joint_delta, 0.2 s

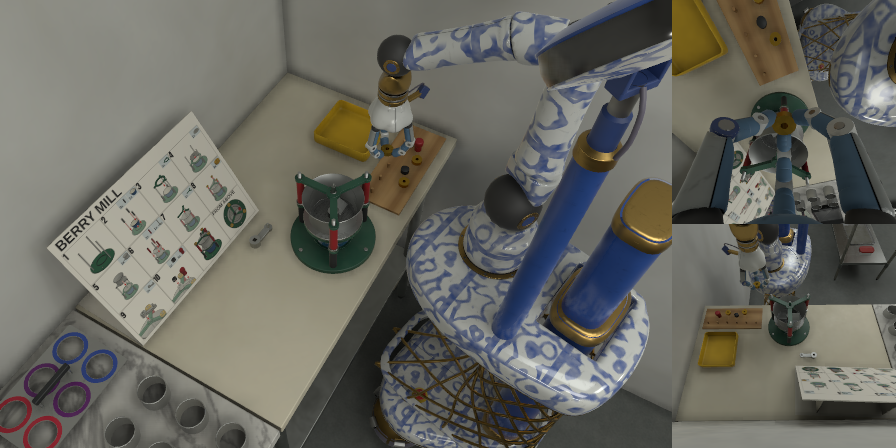R joints -65 -15 -51 126 -12 64 -120, 350 33 229, 0 1 -100, -77 64 0, 21, tips 0 -19 146, 17 9 147, -15 9 146. Torso joints 557. Base. Camera -158 788 1222, 38 -44 -82, -75 -66 1

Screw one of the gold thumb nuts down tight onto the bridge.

R442527489475520509359485t500513494i483490491m516491491
